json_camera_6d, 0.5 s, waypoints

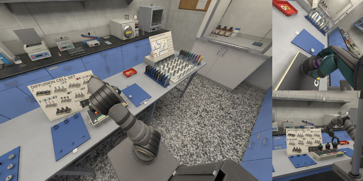R -174 32 755, 0 68 73, 92 -28 27, 46, tips 11 9 105, 17 68 105, 3 68 105. Base. Camera 697, 0 -68 -73
{"arm": {"position": [-0.174, 0.032, 0.755], "rotation": [-0.388, -0.675, 0.628, 0.922, -0.282, 0.267], "gripper": 0.046, "thumb": [0.011, 0.009, 0.105], "index": [0.017, 0.068, 0.105], "middle": [0.003, 0.068, 0.105]}, "base": [0.000, 0.000, 0.000]}

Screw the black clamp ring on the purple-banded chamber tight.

{"arm": {"position": [-0.176, 0.032, 0.754], "rotation": [0.418, -0.662, 0.623, 0.909, 0.307, -0.283], "gripper": 0.032, "thumb": [0.017, 0.030, 0.102], "index": [0.017, 0.056, 0.104], "middle": [0.004, 0.061, 0.104]}, "base": [0.000, 0.000, 0.000]}
